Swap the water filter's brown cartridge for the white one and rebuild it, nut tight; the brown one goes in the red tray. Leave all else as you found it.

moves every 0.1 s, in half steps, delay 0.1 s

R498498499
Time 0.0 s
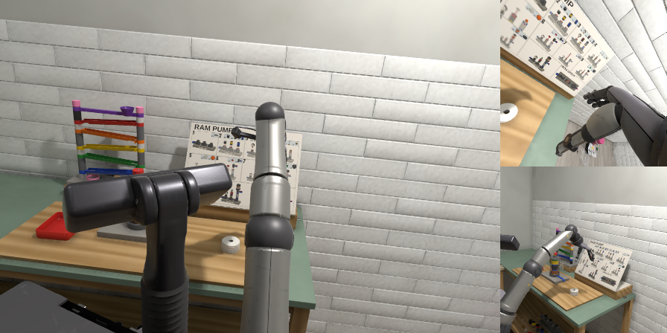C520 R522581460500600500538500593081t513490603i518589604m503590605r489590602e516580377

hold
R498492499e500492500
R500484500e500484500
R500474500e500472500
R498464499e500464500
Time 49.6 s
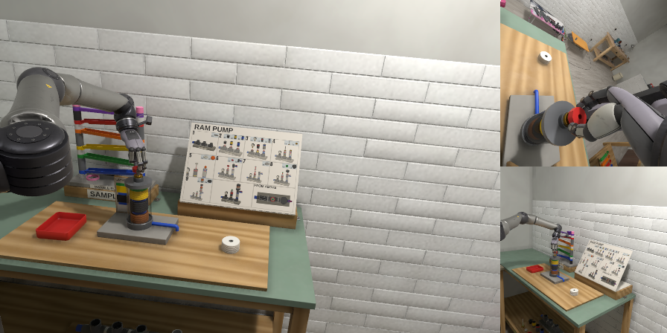C520 R423595485500600499559499419026t512520604i520558605m505559606r492536546e387532434

R490448486502520499500
R481454476502538499500t500512497i499495499m500493498
R466476457500562500500t501510498i499497500m500494498
R451500440500580500500t502510498
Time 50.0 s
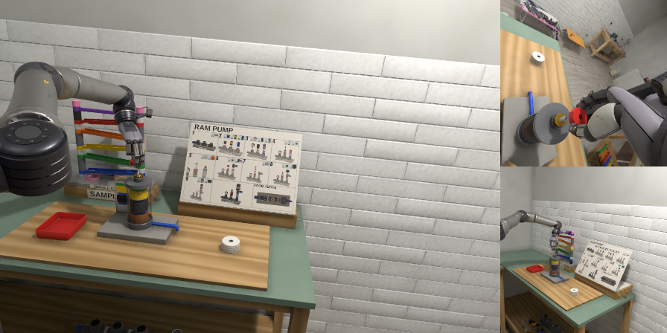C520 R421588483500600500551500414026t510520604i520558605m506560606r492536546e387529433

R439524427500596500500
R437544424500602500500t502511498i500495499e484474479
R439562427500606500500t502513497i499494498m500492497e502464485
R445574434500606500500t502515496i499493498e518456489
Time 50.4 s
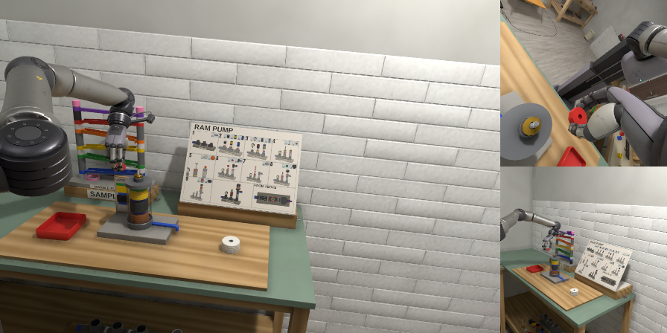C520 R412591472500600500499500400027t511520604i520558605m506560606r492536546e384526430

R451584440498606501500e515472496
R457592447498606501500e508490500
R463598454500606500500
R469602461500606500500
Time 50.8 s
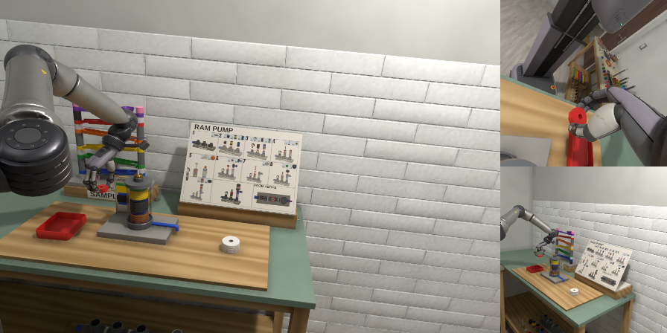C520 R403605462500600500439500421026t511520604i520558605m506560605r492536546e386521429

R477604469500606500500
R481606476500606500500
R487606483500604500500
R490602486502598499500
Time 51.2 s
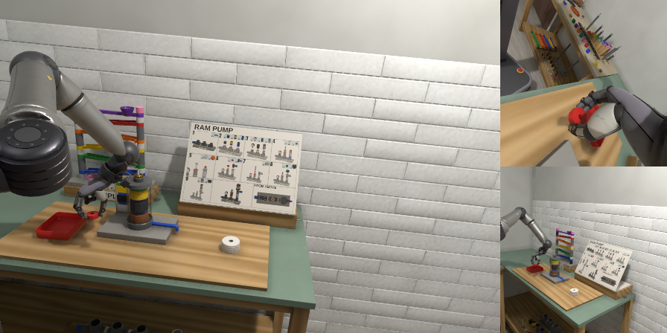C520 R398624456500600499403500475026t511520604i520558605m506560605r492536546e387524432

R496586491501582498500
R497568495501564498500
R498550499502538499500
R498538499502518499500t502511497i499495499m499494498
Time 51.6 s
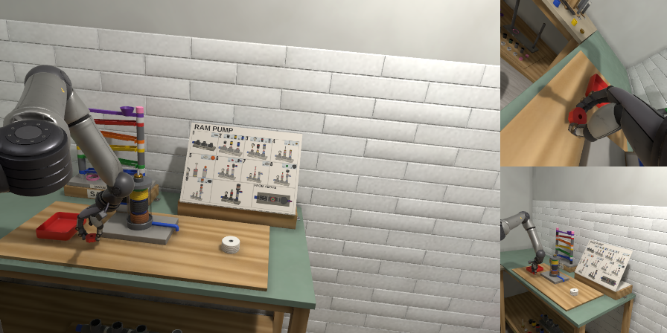C520 R397641454500600499404501527026t511520604i520558605m506560605r492536546e391531436

R499522498t501504500i500498500m500498500
R499510498t500499500i500501500m500501500
R498500499500500500500t499498500i500502500m501502500
R498498499t500497500i500503500m500504500
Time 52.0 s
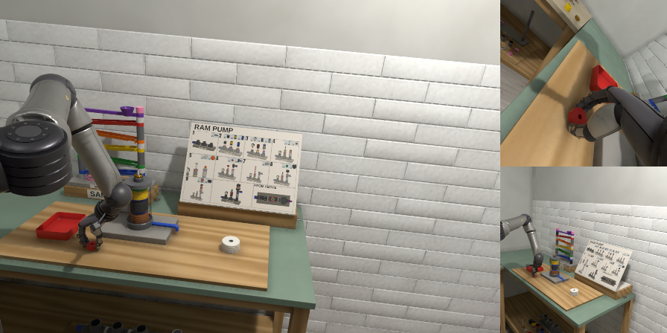C520 R397646454501600500406501535028t512518605i520558605m506560606r492536546e391535437

Ri500503500
Ri500503500r500500501
Rr500499504
Rt501499500r500498506
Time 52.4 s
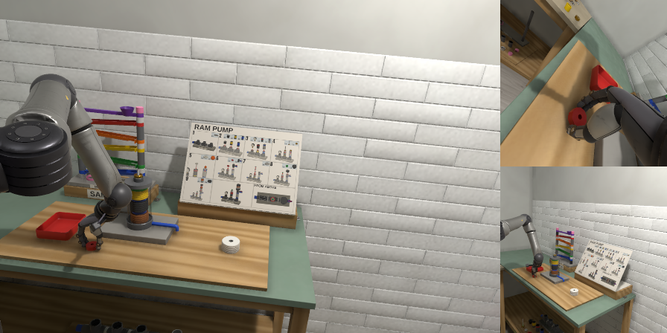C520 R397646454500600500406501535034t512516604i520562605m506564606r492536547e391535437

Ri500501500r500498506
Rr500499504
Rr500499503
Rr500500502
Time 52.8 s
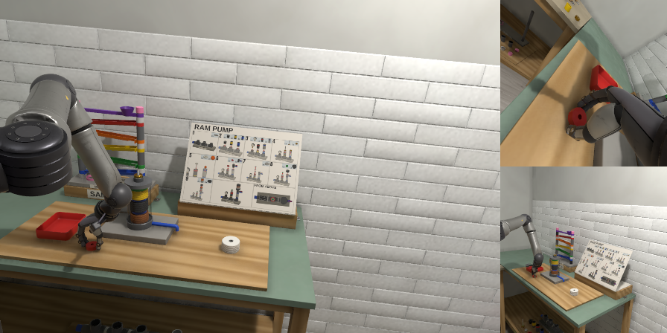C520 R397646454500600500406501535036t512515604i520563605m506564606r492534553e391535437

hold
R500494500t500497500i500503500m500503500
R500474500500502500500
R500448500500504500500
R500414500500510500500
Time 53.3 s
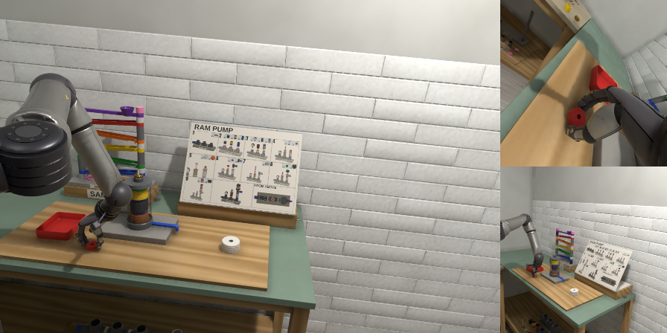C520 R397645454500600500406501535040t512513604i520566605m506566606r492534555e391534437

R503390503500516500500e489408457
R511378512500522500500
R517374516500524500500t500502500m500499499
R524376527500524500500t501506500i500497500m500497499
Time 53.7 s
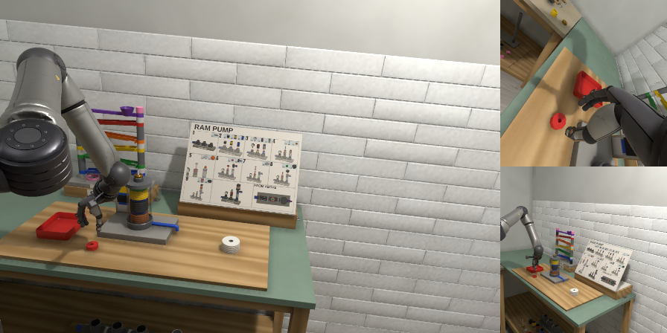C520 R398628455500600500410500543042t512512604i520566605m506567606r492534555e390519431

R530380536500524500500t500501500i500499500m500499500
R537386546500524500500i500499500m500499500
R545394554500524500500
R555406566500524500500
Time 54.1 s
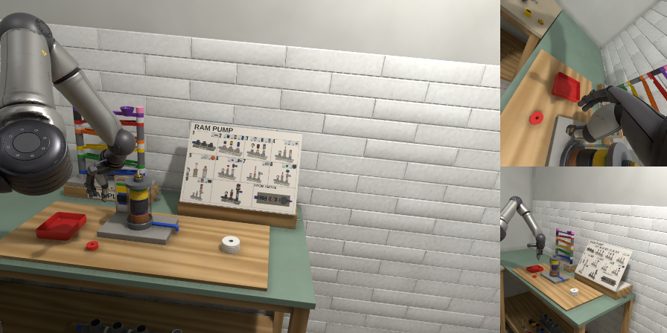C520 R403606462500600500417500556038t513515604i520565605m506565605r492534555e391504420

R563420574500522500500
R567444582500522500500
R567466582502522499500
R557490568502518499500
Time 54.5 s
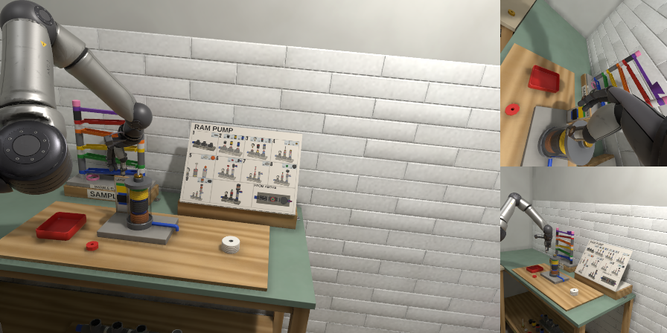C520 R414592474500600500426500567038t513514604i520565605m506565605r492534555e396501419

R542504549502512499500
R521508525500506500500
R507504511
R501500502
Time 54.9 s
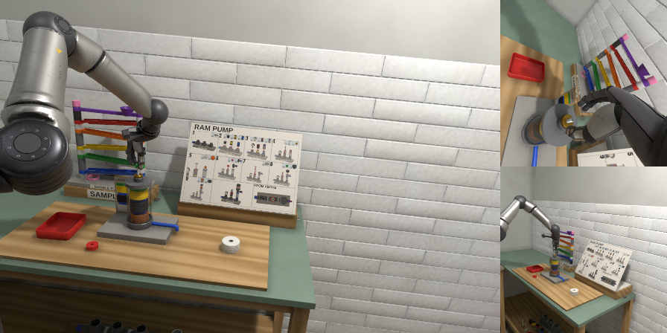C520 R422591485500600500432500573038t513514604i520565605m506565605r492534555e401504425

hold
hold
R499516498502502499500
R499532498
R499546498
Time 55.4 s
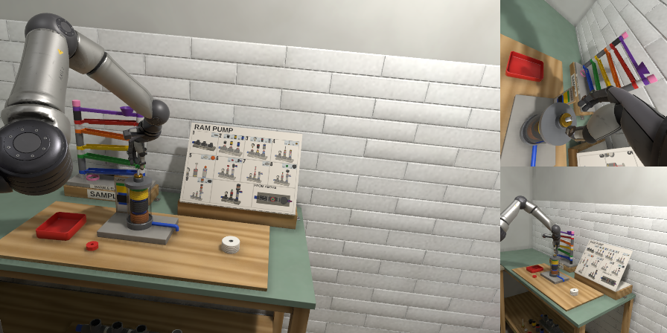C520 R422592485500600500432500574038t513514604i520565605m506565605r492534555e401505425

R499548498
R499540498
R498530499
R498516499
